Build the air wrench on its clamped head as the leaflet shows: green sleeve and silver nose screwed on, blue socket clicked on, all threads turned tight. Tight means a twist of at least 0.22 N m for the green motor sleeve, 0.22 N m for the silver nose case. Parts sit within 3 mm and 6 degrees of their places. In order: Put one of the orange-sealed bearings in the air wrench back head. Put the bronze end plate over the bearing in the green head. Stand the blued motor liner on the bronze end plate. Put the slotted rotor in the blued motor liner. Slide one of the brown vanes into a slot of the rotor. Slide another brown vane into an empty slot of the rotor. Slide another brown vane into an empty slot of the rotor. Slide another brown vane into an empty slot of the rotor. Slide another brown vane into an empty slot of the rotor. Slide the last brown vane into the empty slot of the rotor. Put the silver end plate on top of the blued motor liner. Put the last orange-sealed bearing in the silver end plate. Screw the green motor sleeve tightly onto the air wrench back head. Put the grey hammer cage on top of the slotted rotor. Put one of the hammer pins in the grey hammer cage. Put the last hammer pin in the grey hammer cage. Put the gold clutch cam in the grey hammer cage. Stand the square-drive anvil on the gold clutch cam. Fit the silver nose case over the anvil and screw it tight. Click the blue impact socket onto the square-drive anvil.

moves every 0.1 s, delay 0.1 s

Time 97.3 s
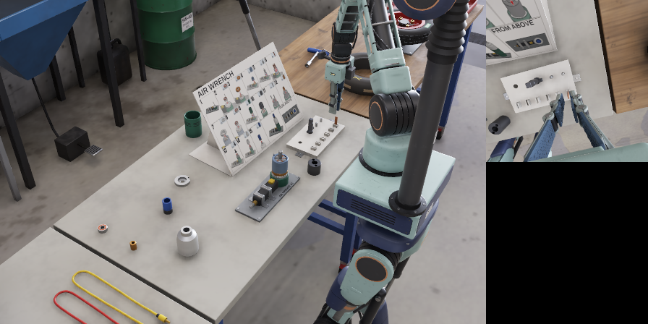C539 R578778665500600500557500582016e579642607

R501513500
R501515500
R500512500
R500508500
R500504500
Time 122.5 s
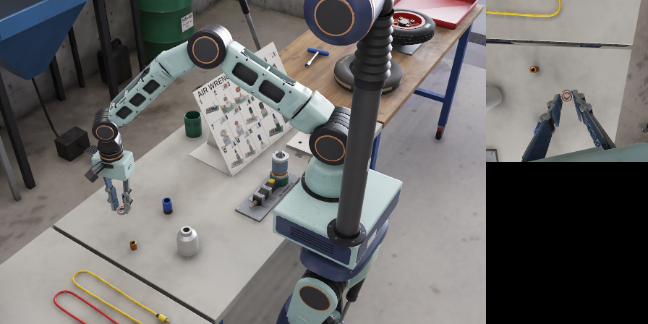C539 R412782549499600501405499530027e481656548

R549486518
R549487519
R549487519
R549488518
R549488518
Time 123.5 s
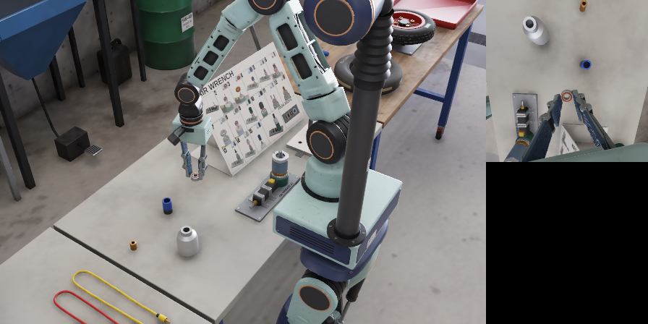C539 R465768569499600501405499530027e517628555

R549491518
R549491519
R549490519
R550491519
R550491518
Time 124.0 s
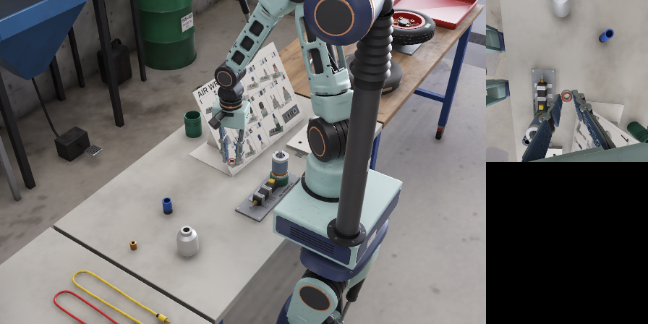C539 R492763579499600500405499530027e535620552

R549492518
R548493518
R544495517
R537497515
R526501510
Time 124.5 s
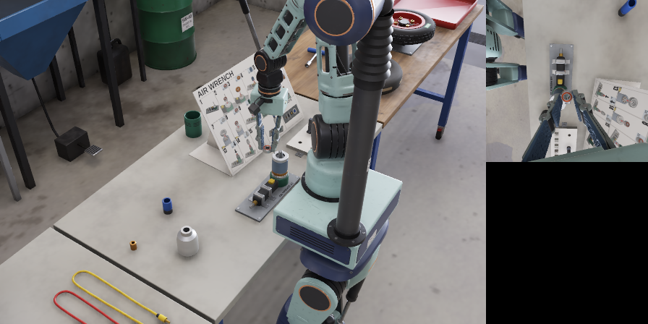C539 R518759589499600500405499530027e548617547

R514504505
R506503502
hold
hold
hold
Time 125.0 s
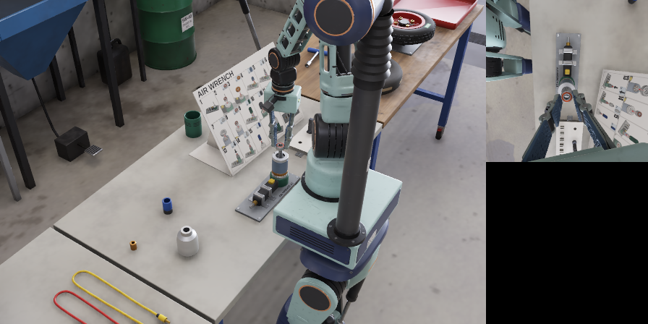C539 R526760592500600500405500530027e550617548

hold
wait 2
R500503500
R501507501500499500500
R501509501
R500508501
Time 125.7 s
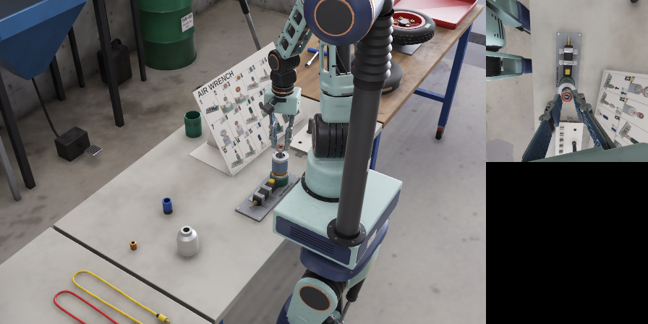C539 R526762592500600500404500529027e550618550

R500510500
R500512500
R499511500
R500508500
R500506500
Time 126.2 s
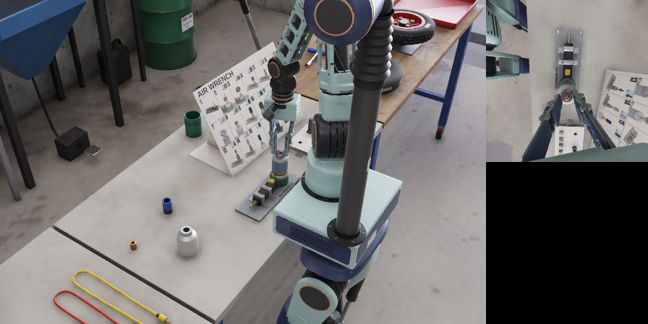C539 R526767592500600500404500529027e549620555

R500505500
hold
hold
hold
R500500500500500500512
hold
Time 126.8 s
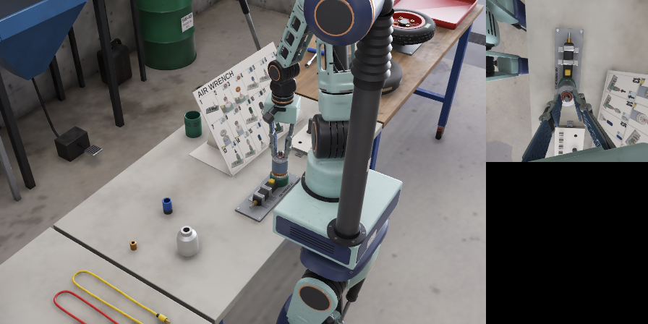C539 R526769592500600500404500529027e548621557

hold
hold
hold
hold
R500494500500500500540
R499487500500500500540
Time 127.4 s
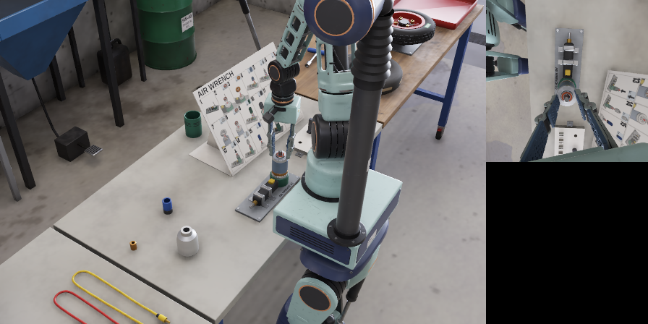C539 R526769592500600500404500529039e548621557

R497482500500500500539
R493481500
R482483501
R468486501
R455490502
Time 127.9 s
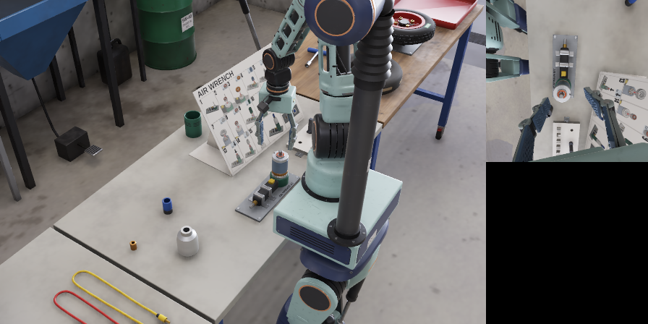C539 R520759592500600501404500529081e549618549

R447494503
R443496505
R444497506
R443498508
R444499509
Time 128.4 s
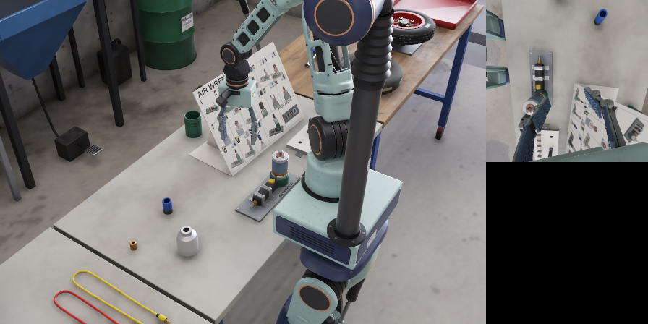C539 R494756594501600500404501529081e539621555

R444500511
R445500513
R446501516
R447502519
R448503524
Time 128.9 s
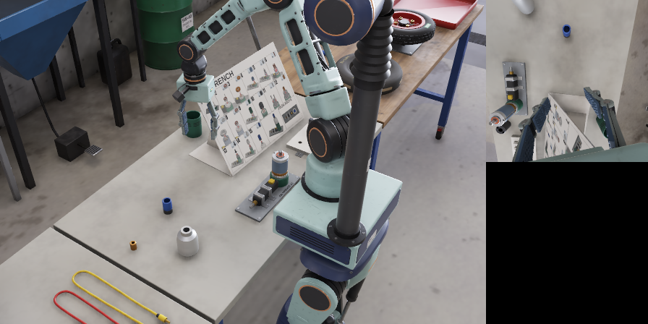C539 R465756600501600500404501529081e523631566

R452504529
R458505536
R465506542
R477507548
R489508552
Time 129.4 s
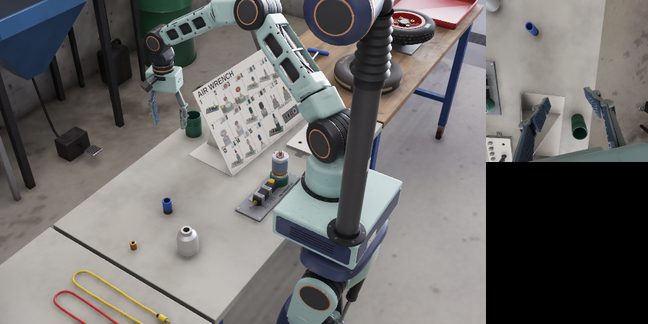C539 R439759620501600500404501529081e507650577

R503509554
R513510554
R522512553
R526514548
R527516541
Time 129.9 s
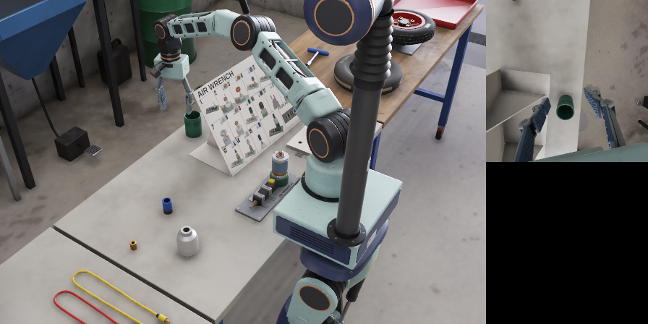C539 R444764648501600500404501529081e505671588

R525517534
R517515521
R509512511
R503507504
hold
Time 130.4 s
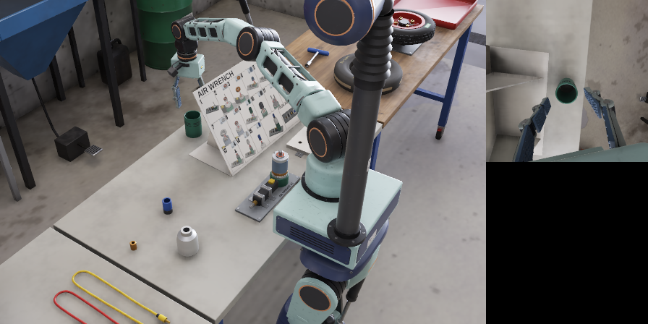C539 R453772660500600500404500529081e508682595

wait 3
R500500500
hold
hold
R500506500
R501512499
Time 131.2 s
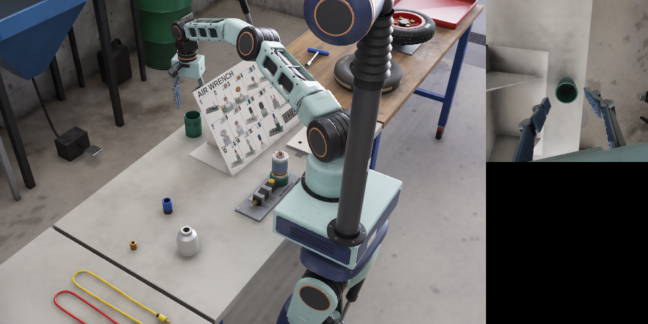C539 R454772661500600500404500529081e508682595

R501520500
R501524500
R500521500
R499512500
R500505500
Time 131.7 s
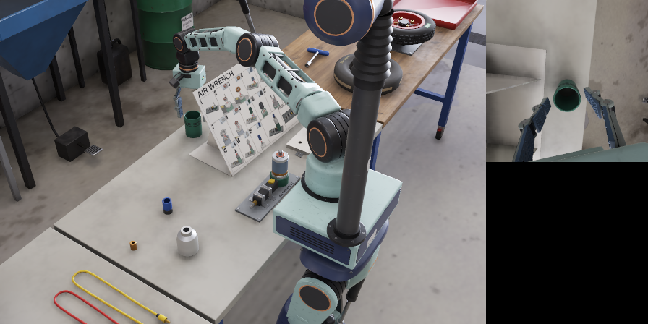C539 R454782661500600500404500529081e508687596

R500501500
hold
hold
R500500500500500500460
R500500500500500500460
R500500500500500500460
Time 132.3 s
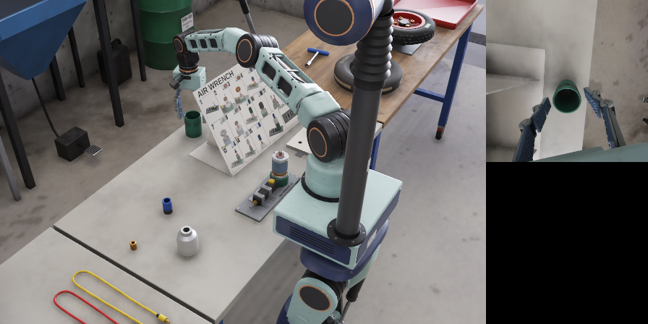C539 R454783661500600500404500529077e508688596

R500500500500500500460
R500500500500500500460
R500500500500500500490
R500500500500500500490
R500500500500500500490
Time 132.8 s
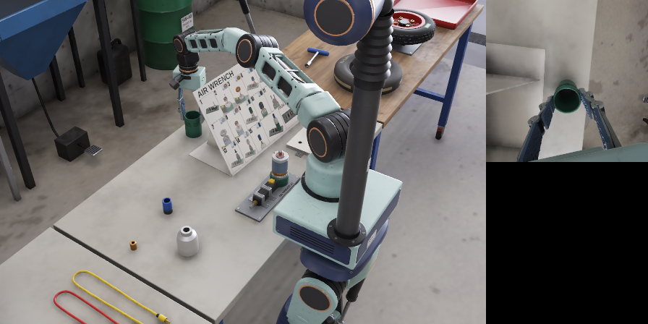C539 R454783661500600500404500529057e508688596

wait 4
R500495500
R499489498
R493482492
R487478483
R480475473
R477474464
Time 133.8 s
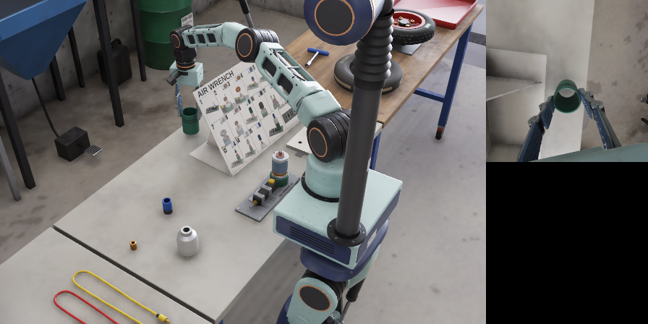C539 R451777657500600501404500529057e507681594

R477474458500501500500
R481476455
R487478453499501500500
R494478452
R502479451
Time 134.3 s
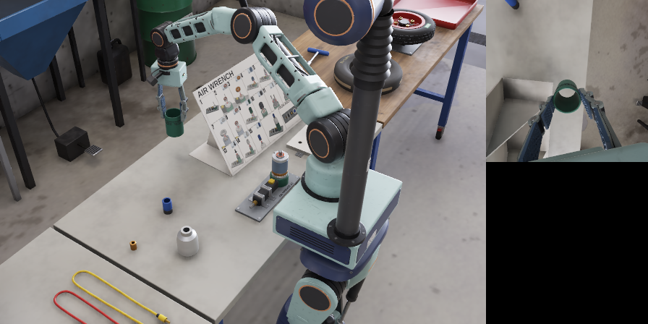C539 R440764635500600501405500531057e505662584

R509480451499501500500
R519482453
R527484458499501499500
R535486463499501499500
R541487467499501499500
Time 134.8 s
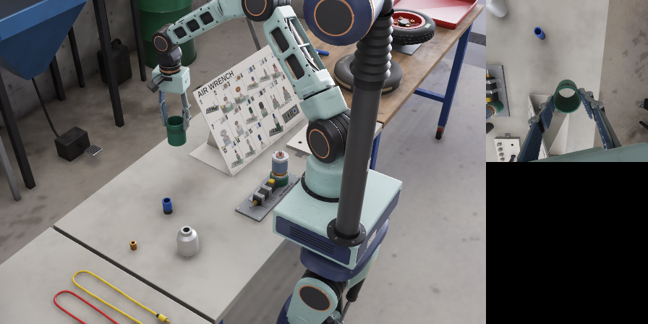C539 R447754609500600501405499532057e513640571

R546489473
R549491478499501499500
R551493482
R552494485499501499500
R553494489
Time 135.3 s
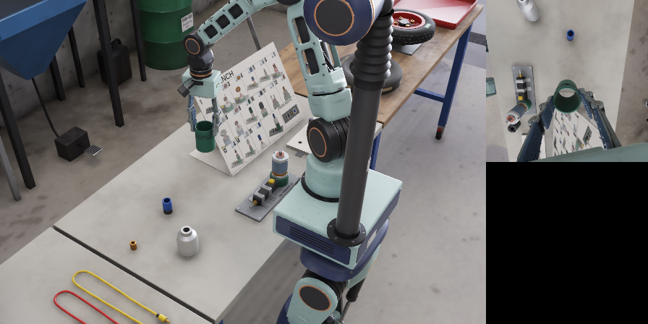C539 R469749596500600501406499533057e530624557

R554495491500501499500
R554496494
R553497496499501499500
R554497499499501499500
R553498501
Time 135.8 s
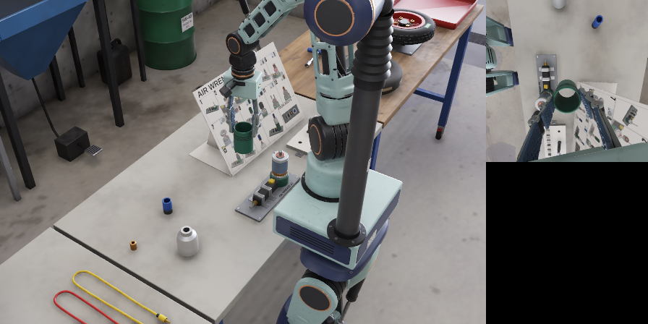C539 R501746590500600501406499535057e544616542

R549500502
R541501503
R529503503
R517504502
R507503502
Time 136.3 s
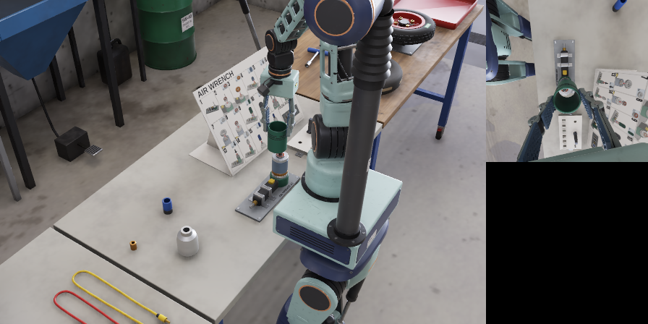C539 R524747591500600500407500536057e549614535

hold
R500499500
hold
hold
hold
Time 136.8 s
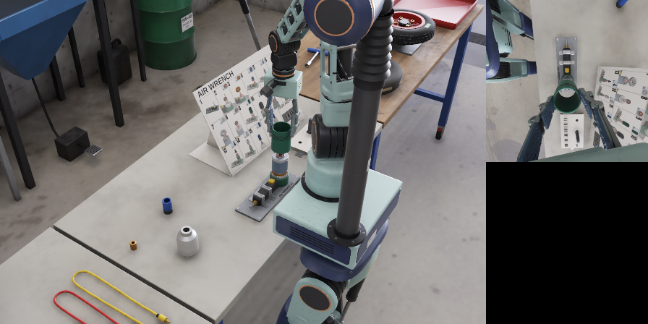C539 R526747591501600501407500536057e549614535

hold
R499506500
R499512500
R500516500
R500516500
R500512500
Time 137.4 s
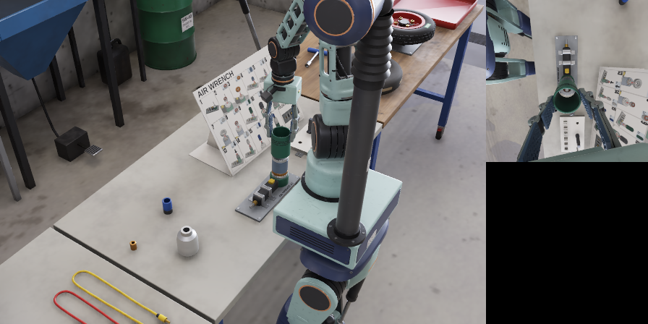C539 R526753591501600500407501536057e549615540

R500507500
R500504499
hold
hold
hold
R500504500
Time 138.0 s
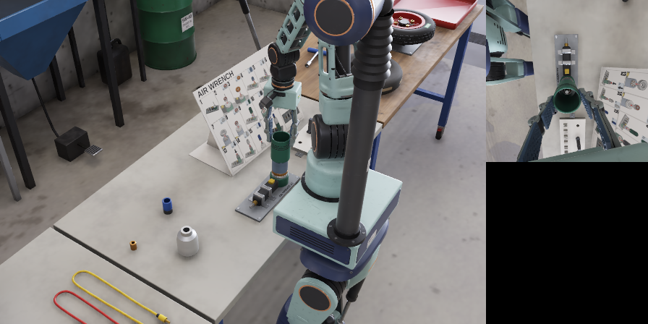C539 R526756591501600501407500536057e549616544

R500509500
R500515500
R500518500
R500519500
R500517500
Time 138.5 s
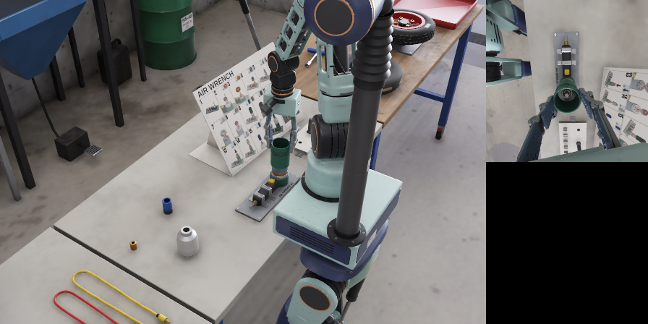C539 R526763591501600500407500536057e548618550

R500513500
R500510500
R500509500
R500509500
R500507500
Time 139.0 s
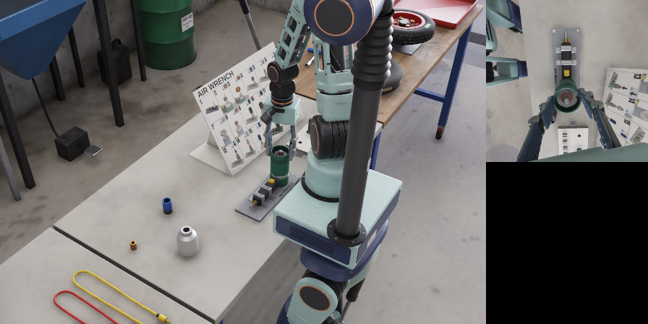C539 R526770591501600501407500536057e545621557

R500505500
hold
R500502500
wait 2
R500502500500513500500
R500502500501528500500
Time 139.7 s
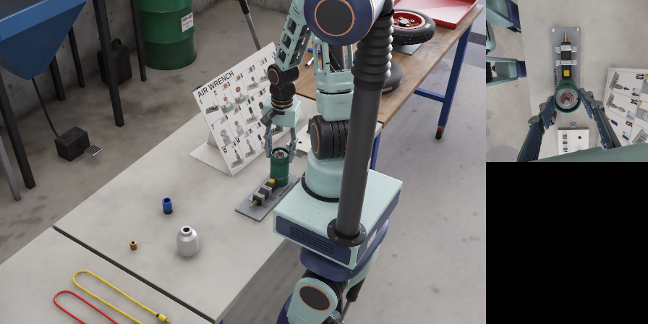C539 R526772591500600501407500536057e545622559

R500502500501541500500
R500502500500549501500
R500502500500553501500
R500502500501554501500
R500502500501554500500
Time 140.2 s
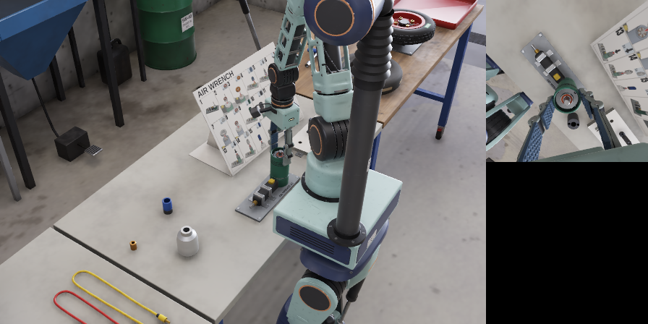C539 R526772591500600500456500590057e540622557

R500502500501554500500
R500502500501554500500
R500502500501554500500
R500502500501554500500
R500502500501555500500
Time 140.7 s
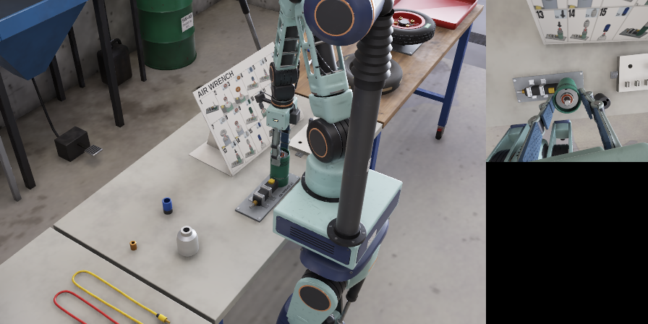C539 R526772591500600500552500586057e533622555

R500502500501554500500
R500502500501553500500
R500502500500554500500
R500502501500555500500
R500502501500554500500
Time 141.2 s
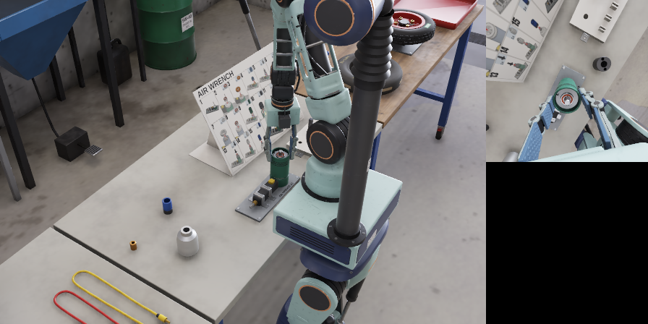C539 R526772591500600501600500502057e526623552

R500502500500554500500
R500502500501554500500e480506494
R500502500501554500500
R500502500501554500500
R500502500501555501500
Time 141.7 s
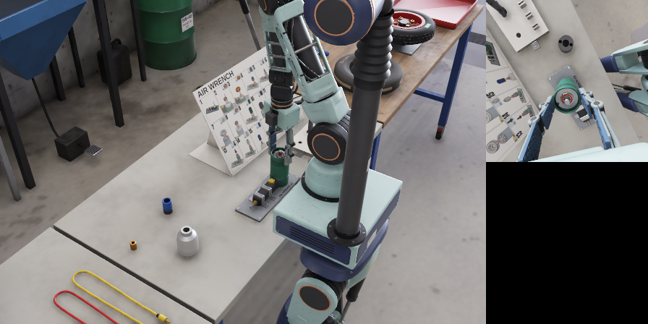C539 R526772591501600501557500418057e516625549

R500502500501554501500
R500502500501552500500
R500502500501545500500
R500502500501535500500
R500502500501520500500
